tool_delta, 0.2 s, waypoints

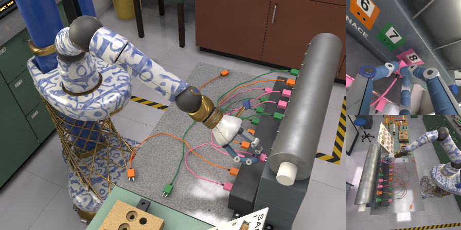R 194 787 575, 75 52 -40, -28 -30 -91, 9, tips 0 -18 146, 1 1 139, -11 13 145. Base. Camera 1754, -4 73 68, 100 6 0

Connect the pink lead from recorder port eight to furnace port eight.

R504501507500500500491t500516492i495498497m517482487
